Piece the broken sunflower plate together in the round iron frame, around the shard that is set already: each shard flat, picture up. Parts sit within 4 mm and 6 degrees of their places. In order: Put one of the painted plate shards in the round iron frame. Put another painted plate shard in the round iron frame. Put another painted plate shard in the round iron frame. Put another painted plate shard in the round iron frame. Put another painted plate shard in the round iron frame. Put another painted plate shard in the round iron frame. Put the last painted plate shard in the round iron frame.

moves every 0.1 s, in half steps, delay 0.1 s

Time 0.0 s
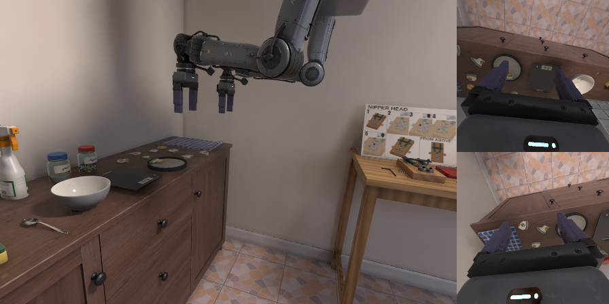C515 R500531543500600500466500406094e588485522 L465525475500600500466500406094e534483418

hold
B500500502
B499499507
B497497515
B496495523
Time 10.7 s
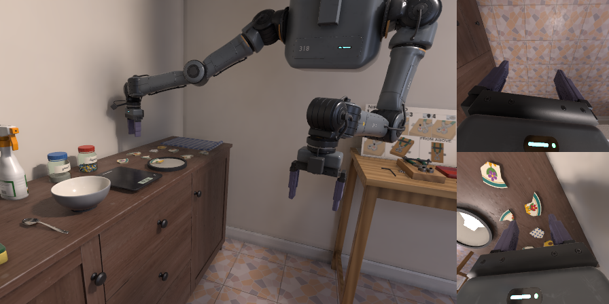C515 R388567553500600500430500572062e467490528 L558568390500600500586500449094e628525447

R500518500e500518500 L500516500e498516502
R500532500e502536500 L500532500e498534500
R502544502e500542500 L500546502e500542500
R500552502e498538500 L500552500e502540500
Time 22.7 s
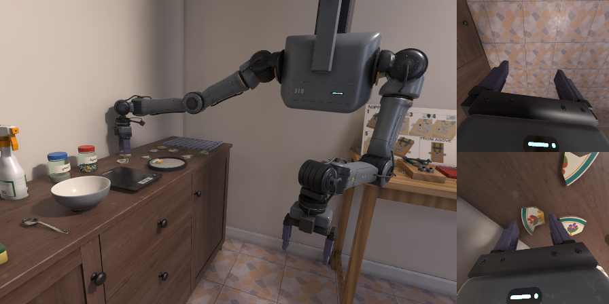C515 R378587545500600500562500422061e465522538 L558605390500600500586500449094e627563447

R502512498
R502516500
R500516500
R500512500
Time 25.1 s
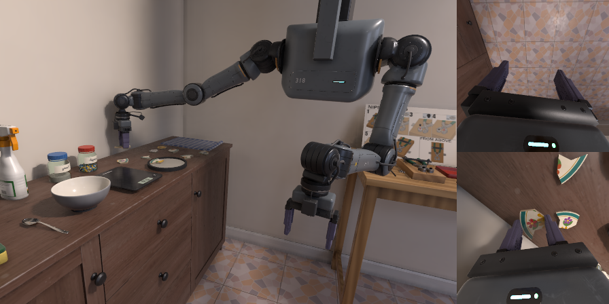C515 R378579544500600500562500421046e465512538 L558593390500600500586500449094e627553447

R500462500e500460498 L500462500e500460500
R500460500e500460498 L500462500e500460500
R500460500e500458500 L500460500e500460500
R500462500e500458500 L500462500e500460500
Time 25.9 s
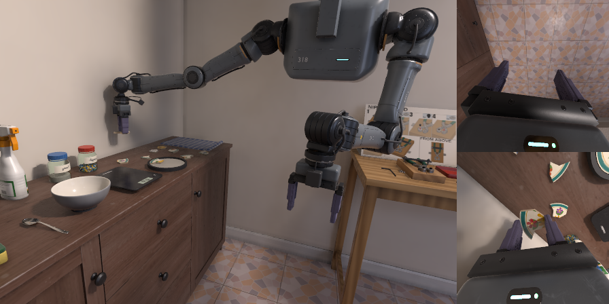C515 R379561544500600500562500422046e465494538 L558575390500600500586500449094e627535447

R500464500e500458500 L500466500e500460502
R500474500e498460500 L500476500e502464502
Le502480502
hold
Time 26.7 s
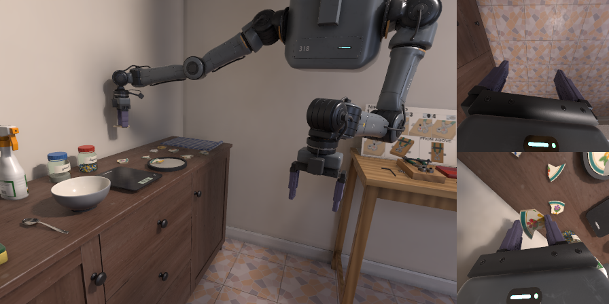C515 R379554544500600500562500422046e465484539 L558568390500600500586500449094e627526447

R511508492500490500500
R525518481500476500500
R548538466500454500500
R570554453500434498500
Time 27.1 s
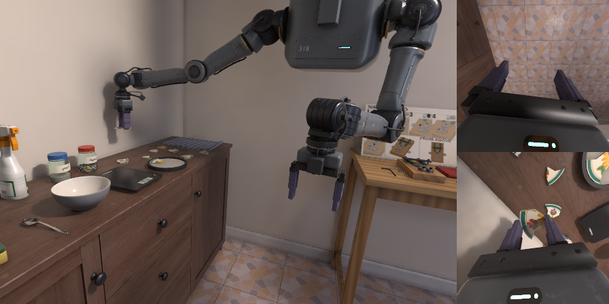C515 R382557541500600500572500431046e467488538 L558568390500600500586500449094e627526447

R585564444500422498500
R589564437500414500500 L500500500
R591560437500412500500e561562479
R591558437500412498500e568560472
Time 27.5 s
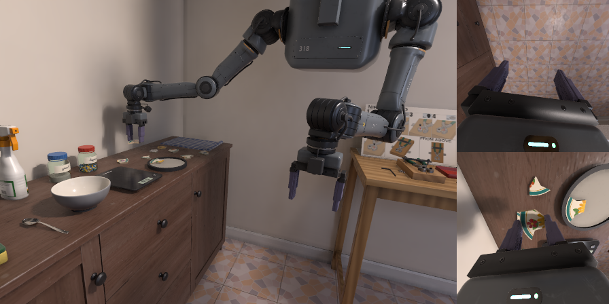C515 R401571528499600500599501485046e479504535 L558568390500600500586500449094e627526447

R587552437500414498500e574558464
R585544438500418498500e576552464
R575534446500428500500e571542469
R560524455500440500500e560532476
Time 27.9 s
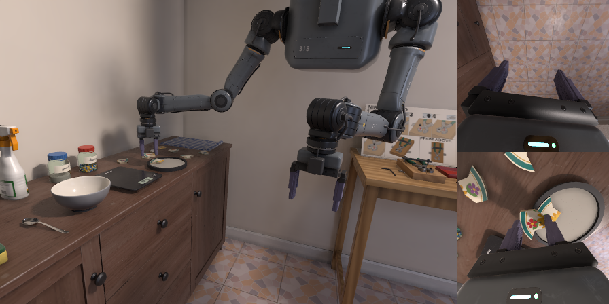C515 R420581514500600500588500548046e496517528 L558568390500600500586500449094e627526447

R545516468500454500500e545522481
R530510478500468500500e532512487
R516504489500482498500e518506490
R507500494e507502494
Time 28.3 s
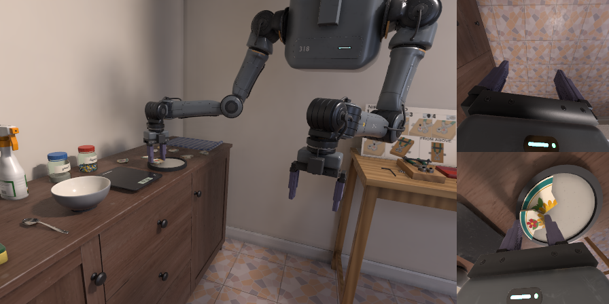C515 R428584508500600500570500572046e507522523 L558568390500600500586500449094e627526447

R502500498500498500500e502502500
hold
hold
hold
R500502498500498500500
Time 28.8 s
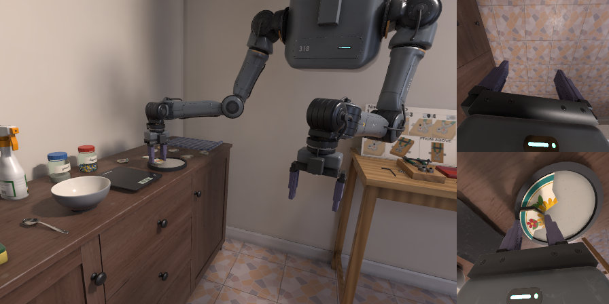C515 R429585507500600500567500574046e508523523 L558568390500600500586500449094e627526447

R502504498
R502506500500498500500
R500508500
R498508500500502500500
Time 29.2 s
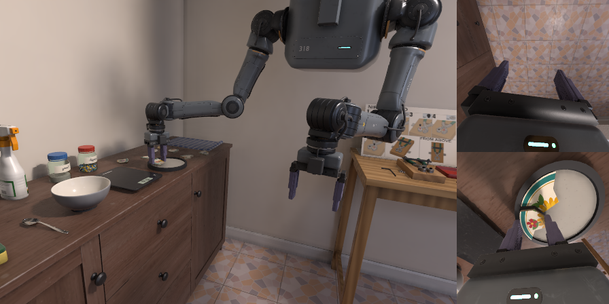C515 R430586507500600500566500575046e508523524 L558568390500600500586500449094e627526447

R496506501500506500500
R496504501500508500500
R496502501500508500500
R498504500500506500500
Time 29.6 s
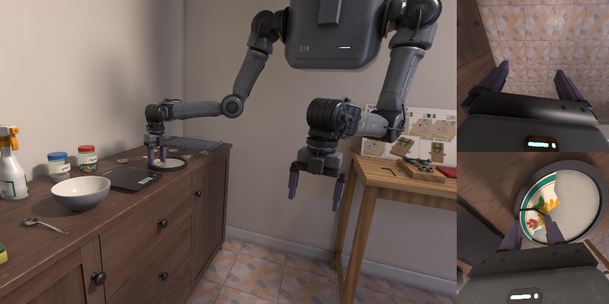C515 R429587507500600500569500573046e507522525 L558568390500600500586500449094e627526447

R500504500
hold
R500502500
hold
hold
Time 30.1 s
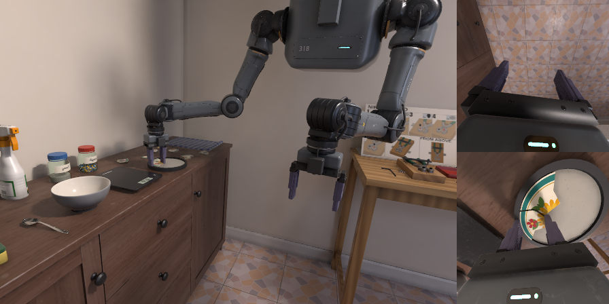C515 R429588507500600500571499571046e507522526 L558568390500600500586500449094e627526447

R500500500500500500524
R500498500
hold
hold
hold
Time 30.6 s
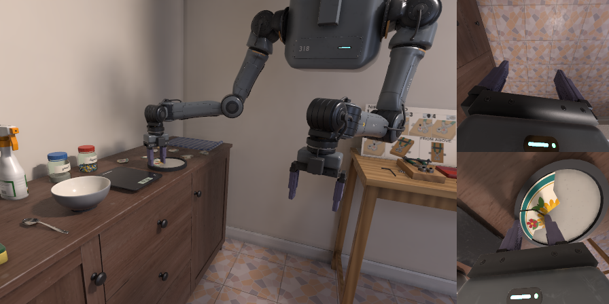C515 R429588507500600501571499571050e507522526 L558568390500600500586500449094e627526447

hold
R503494504498502500500
R508488511498506500500
R523482534500518500500
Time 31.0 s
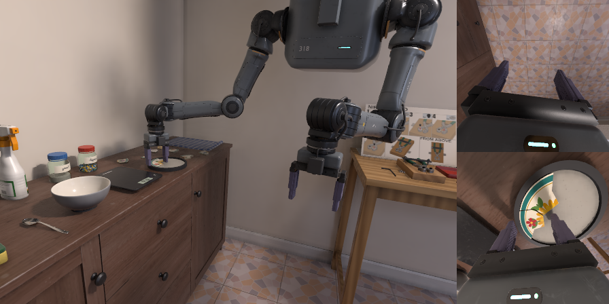C515 R429587508500600500572500570070e507522525 L558568390500600500586500449094e627526447

R539478561500532500500
R556484587500542500500e571518467
R568490603502550500500
R571494610502556500500
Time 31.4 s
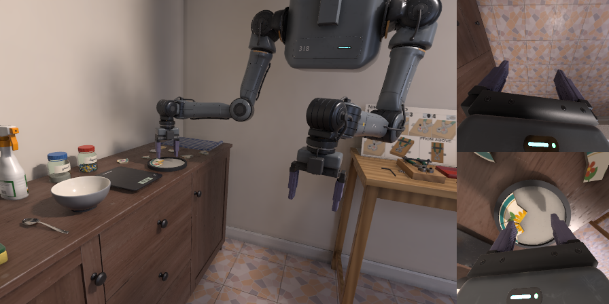C515 R439583523500600499588501548070e518526518 L558568390500600500586500449094e627525447

R570498612502556500500
R570504612502556500500
R569508610500556500500
R569512606500554500500
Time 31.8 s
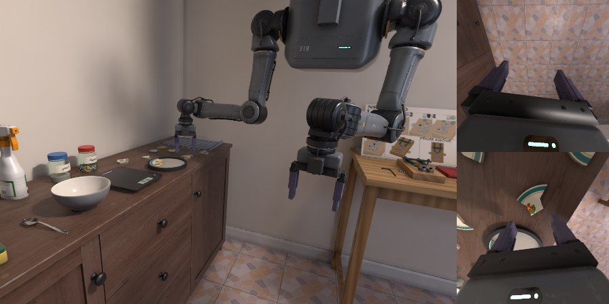C515 R455583547500600500600500507070e530527515 L558568390500600500586500449094e627525447

R563514601502550500500
R555512589502544498500
R545510572500536500500
R531510551500526500500
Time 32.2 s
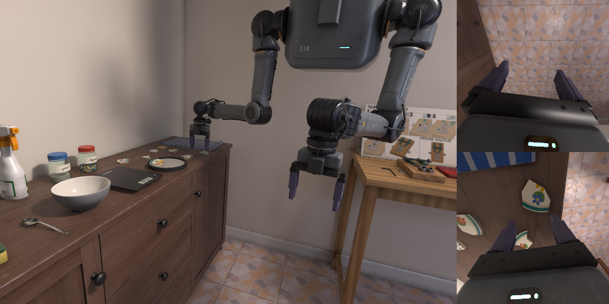C515 R468585566500600500597500474070e535528516 L558568390500600500586500449094e627525447

R521508532502518500500
R512502518502510500500
R506500509
R500500502
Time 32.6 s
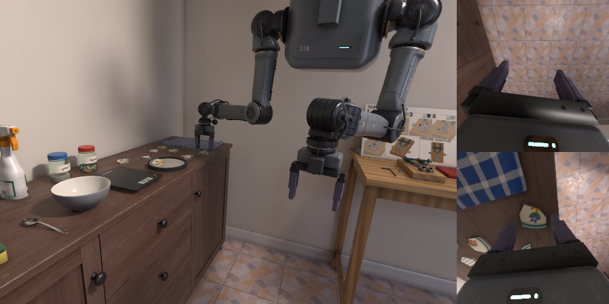C515 R474587574500600500591500459070e536528518 L558568390500600500586500449094e627525447

hold
hold
R500508500500504500500
R500514500500506500500
R502516500500504500500
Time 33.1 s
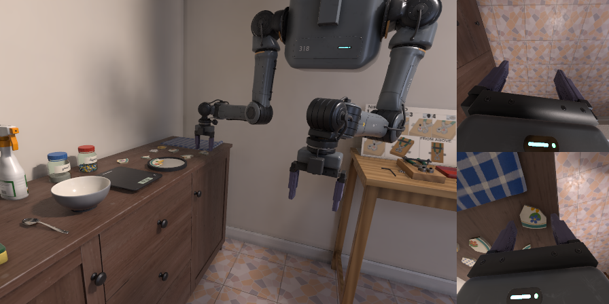C515 R474588574500600500591500458070e537528519 L558568390500600500586500449094e627525447

R500516500500504500500
R500512500
R498508500
hold
